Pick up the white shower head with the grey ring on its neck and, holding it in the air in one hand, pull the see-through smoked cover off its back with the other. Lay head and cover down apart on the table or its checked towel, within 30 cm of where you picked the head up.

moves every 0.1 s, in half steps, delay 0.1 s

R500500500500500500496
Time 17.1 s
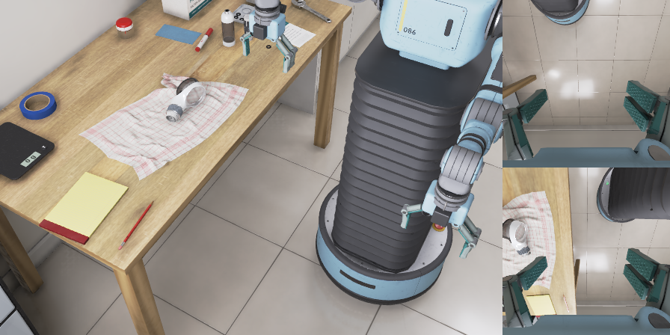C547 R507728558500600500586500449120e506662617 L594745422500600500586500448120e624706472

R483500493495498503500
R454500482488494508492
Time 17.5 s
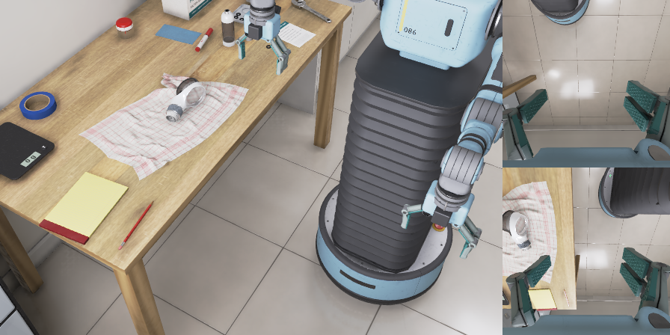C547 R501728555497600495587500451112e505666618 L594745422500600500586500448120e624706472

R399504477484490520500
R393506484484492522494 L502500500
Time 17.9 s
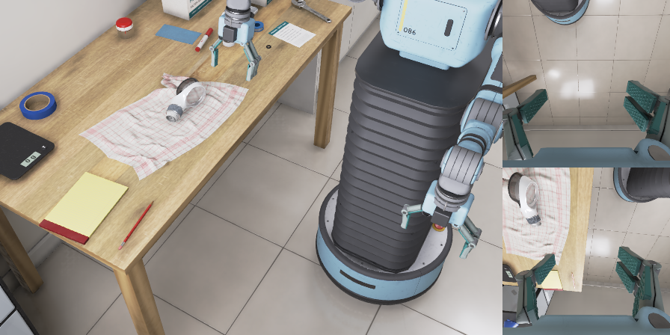C547 R481730551487598484590505457100e503675619 L594745422500600500586500448120e624706472

R379532520500494524500e498546498
R385544531504496523493e495554495
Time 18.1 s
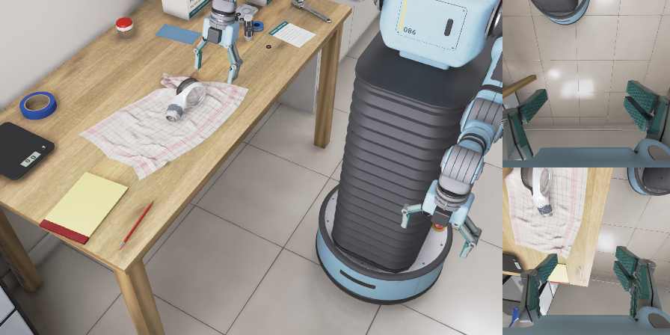C547 R468732553480596481590511459093e502683619 L594745423500600500586500448120e624706472

R395556543510498522500
R410566552515498517494
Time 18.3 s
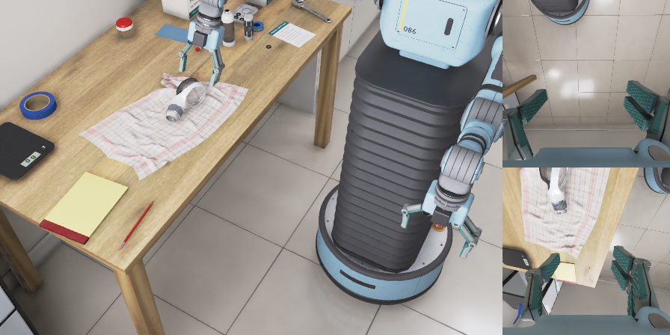C547 R457737556474595483590517461087e502688618 L594745423500600500586500448120e624706472

R425574560520496512500
R440582565525496508495
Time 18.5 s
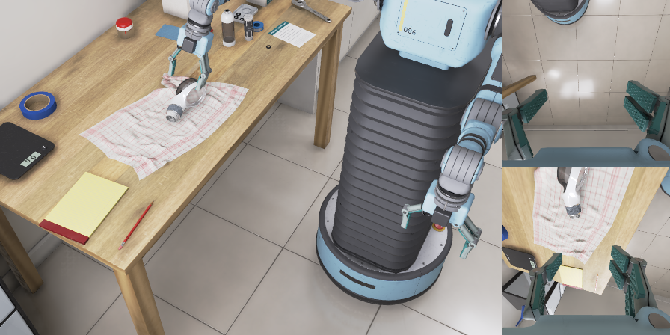C547 R448744562471595487590523463081e502697616 L594745423500600500586500448120e624706472

R458588566528496505500 L500500500
R475588563529494499497
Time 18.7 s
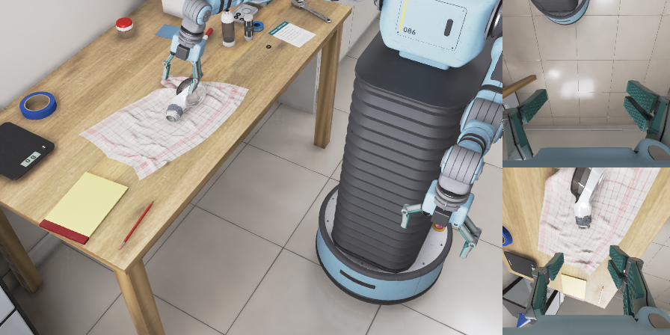C547 R442753569469595495590527467076e503703614 L594745423500600500586500448120e624706472

R491582555527492495500
R500576549526492492500
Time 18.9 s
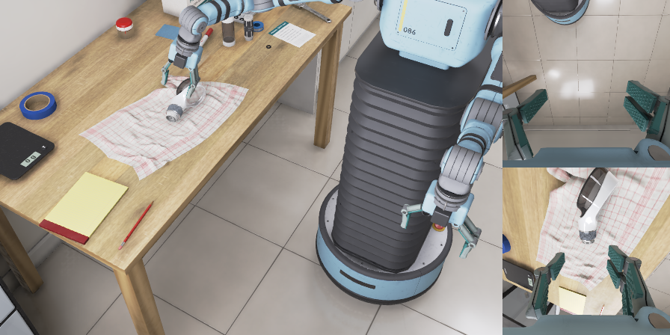C547 R440762575471596502592528472073e504709612 L594745423500600500586500448120e624706472

R504554535519494495500
R503526519
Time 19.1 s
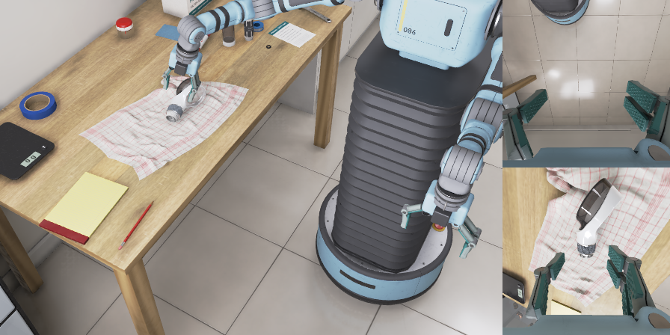C547 R440770579474596509593527477073e505714609 L594745422500600500586500448120e624706472

hold
hold
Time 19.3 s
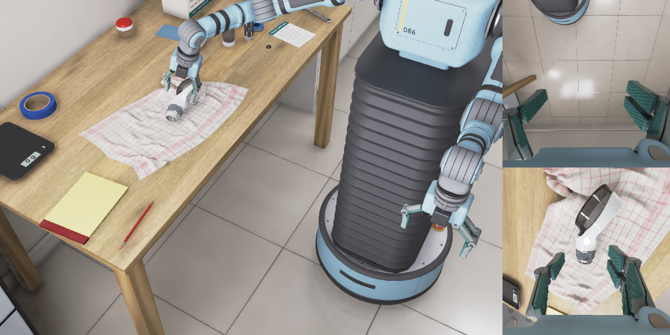C547 R441771580474596511594528478073e505716608 L594745422500600500586500448120e624706472

R500502500
R495516503502502498500
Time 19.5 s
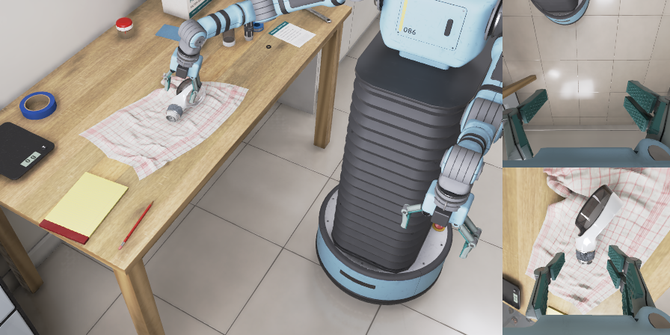C547 R441771581474596511593528478073e505716608 L594745423500600500586500448120e624706472

R489534506
R482560511503504496500
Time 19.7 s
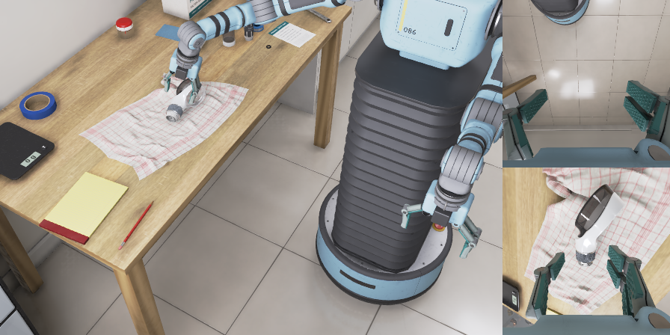C547 R440773581475596512594527478073e505717607 L594745423500600500586500448120e624706472

R477576514503506496496
R482574513503506496500
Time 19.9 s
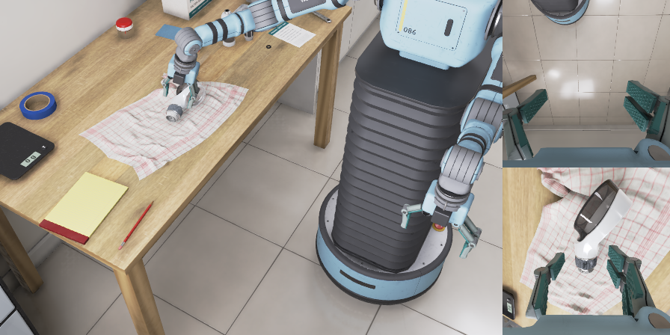C547 R438780582477596513594526477073e505720603 L594745423500600500586500448120e624706472

R484560509502502498496
R491540505
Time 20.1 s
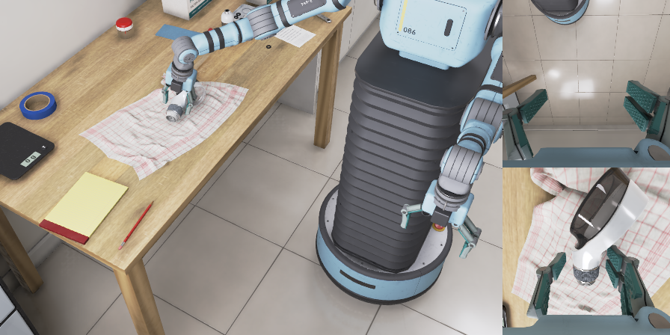C547 R436788584479597514594524475067e505722595 L594745422500600500586500448120e624706472

R496522501502500502460
R498510502502500502460
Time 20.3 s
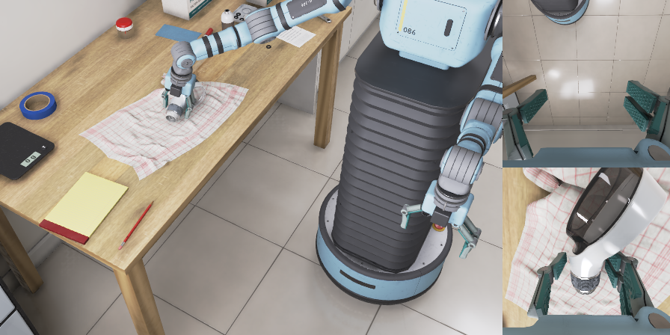C547 R435791584479597514594524475065e504721590 L594745422500600500586500448120e624706472

R498508502502500502460
R498508502502500502460
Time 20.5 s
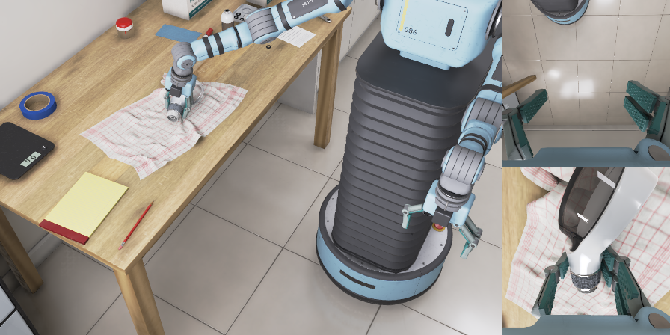C547 R435791584478597514594525475051e504721589 L595745422500600500586500448120e624706472

R498504502500500500490
R498490502500500500490
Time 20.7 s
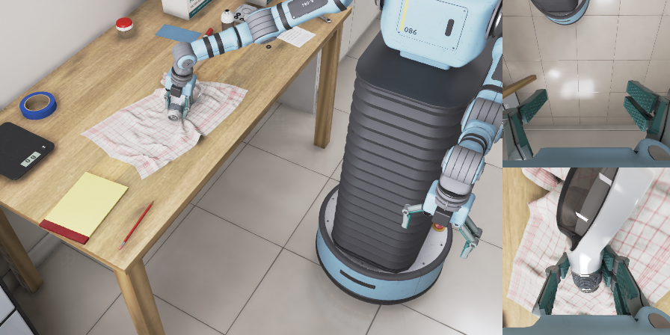C547 R435791584478597514594525475050e504721589 L595745423500600500586500448120e624706472

R498472502502500500490 L496500501
R500450502 L485502507503504507500
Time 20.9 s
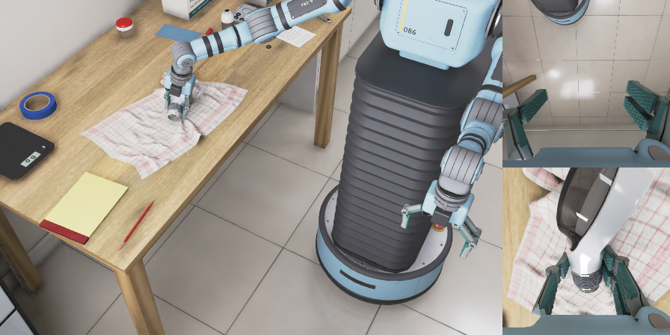C547 R435790584478597514594525475050e504721590 L594745422500600500586500448120e624706472

R502442498500502500500 L469506515504510515500
R503454492498504502500 L442510529508520526500
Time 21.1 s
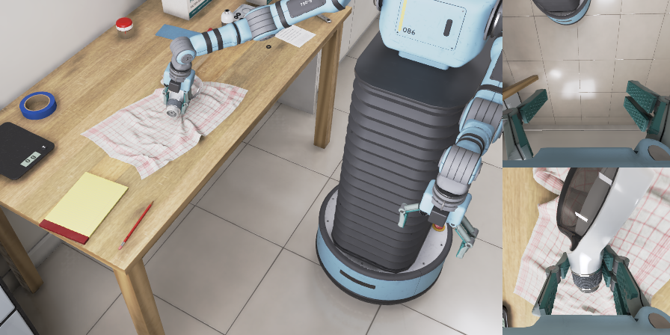C547 R435785584478596515594525475050e504721593 L592746423498600501585503447120e623706472

R506478479494508501500 L420512541512526537500
R511490449486522502500 L413508546514526539500
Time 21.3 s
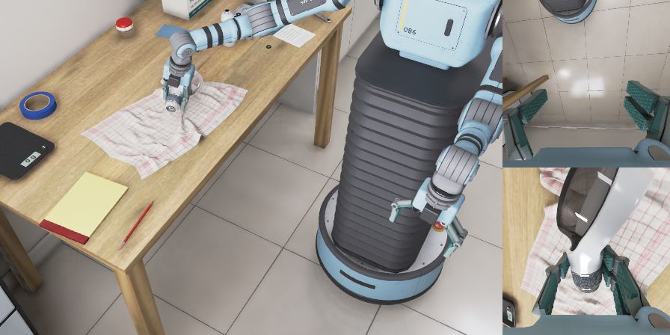C547 R435780583477596514593526473050e504720596 L585747427488599505579512440120e623707473

R516488418475534504500 L422504543512522537500
R524480395471544505500 L427498544510520534500
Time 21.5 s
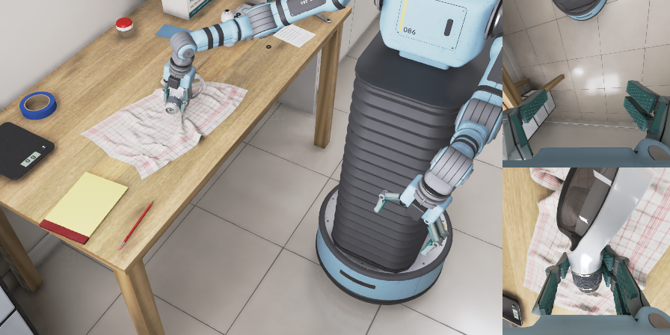C547 R436780577478597510590525463050e504720595 L577747432476597511572525435120e622709474

R532476386467548502500 L434494543510518536500
R535472388465548500500 L438488544510518534500
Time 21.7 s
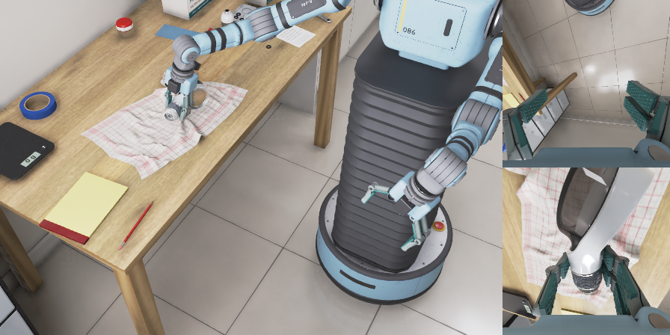C547 R439778566477597504582522447050e505722593 L569747436466593516564535431120e621710475

R541470389464550498500 L437484546512518537500
R545468394465548494500 L441480547512516535500
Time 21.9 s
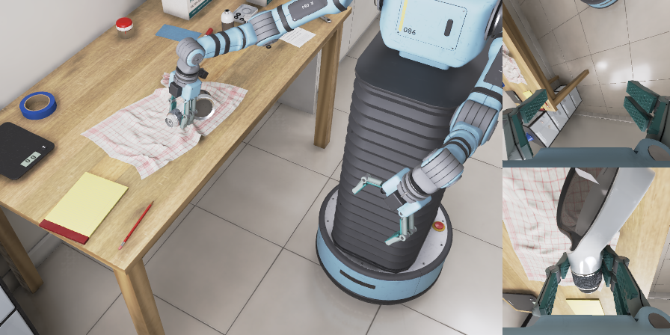C547 R443775554476597496571515431050e506724591 L563746441457588522554544428120e620712476

R548462397465548492500 L443478547514514535500
R554456398464550488500 L443472549514514537500
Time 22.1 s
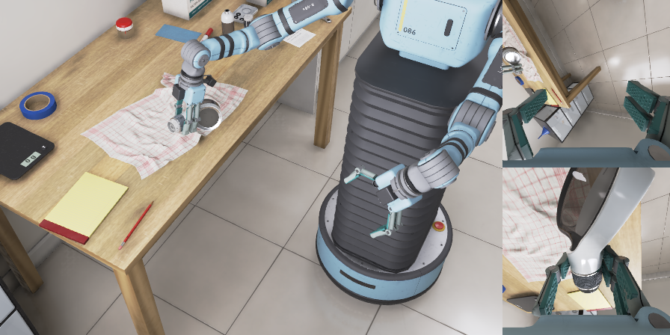C547 R447772544477597488558504419050e507725588 L556744445448581528544553428120e620713477

R557454402464548486500 L447468548514514537500
R560452409464548484500 L451462548514514537500
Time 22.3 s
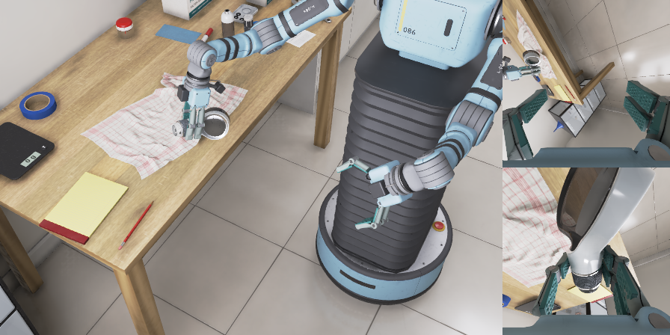C547 R452767534477596481542492410050e508727586 L551741450440572534534562429120e619714478

R566448412465550480500 L453458549514512537500
R569446416465550478500 L457456547516510537500
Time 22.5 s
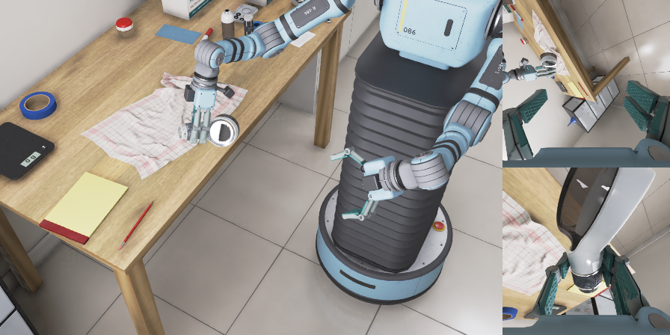C547 R459763525478594473525479406050e509728583 L546737455434563541522568431120e618715479

R573442419464550474500 L460450546518510540500
R575440428466548472500 L466448543518510540500
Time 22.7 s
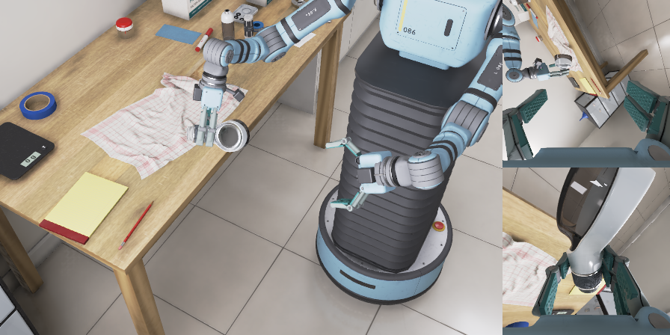C547 R466757516479592466506466406050e510730580 L541733460428552546510574434120e618716480

R580436435467548470500 L471444542518508540500
R583436441467548466500 L473440540520506540500
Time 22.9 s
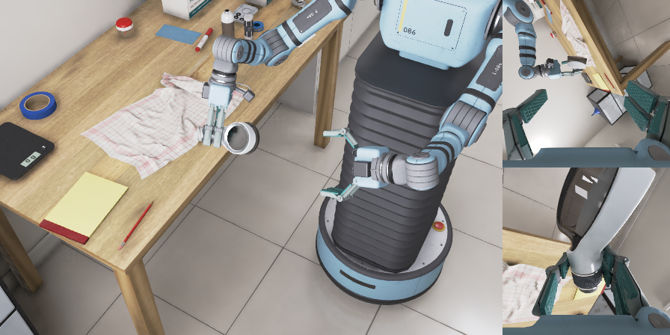C547 R474751509481589459486456411050e511731577 L537728465424539552498579438120e617717481

R584436445466546464500 L477438537520506538500
R585434454468546462500 L483442530518506536500
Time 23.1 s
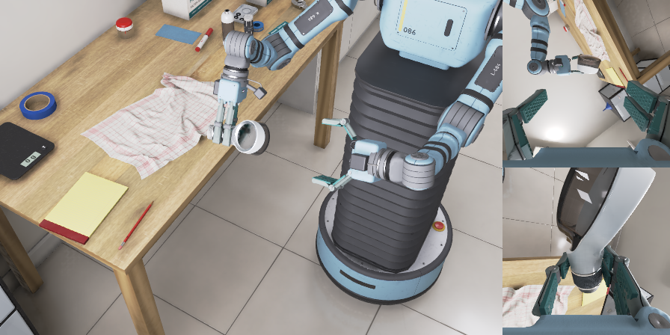C547 R482744503483586451465449421050e513732574 L535721469420524555486581444120e617719483

R586434462468544460500 L490452523517504529500
R587434468469544456500 L495468515513502520500
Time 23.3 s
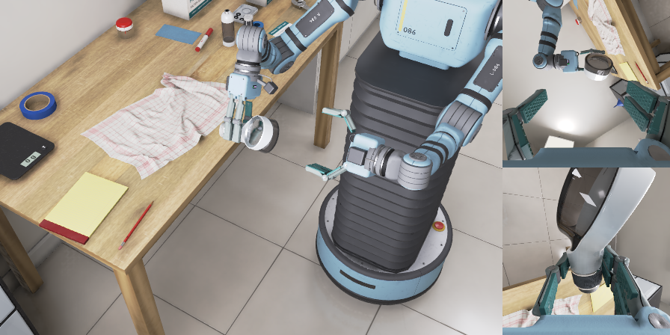C547 R490738499485582445447446434050e515733571 L533716471420512558475582449120e616720484

R584438474471540455500 L499484508
R568450481478532462500
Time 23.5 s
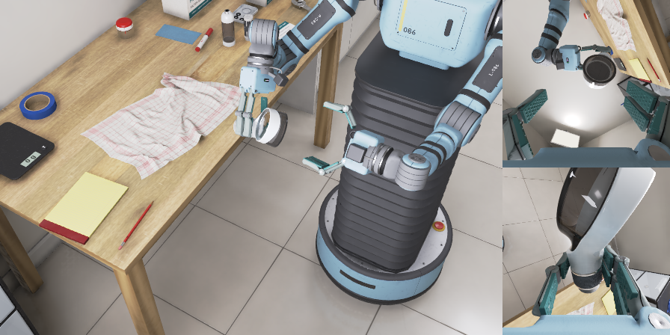C547 R499731496488578438430449450050e516734568 L532713473419505559470583452120e616721485

R549464488484522473500
R525482494493510485500 L500500500
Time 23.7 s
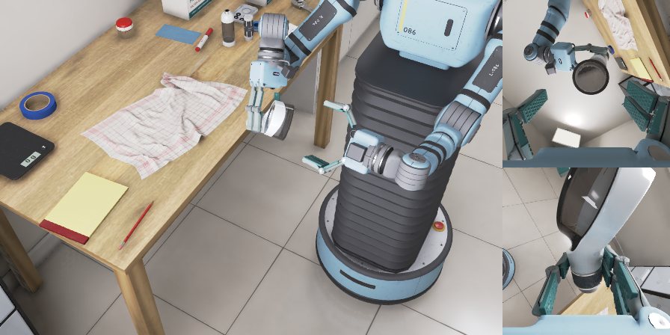C547 R505727495490575434419455461050e518734565 L532713473419505559470583452120e616721485

hold
hold
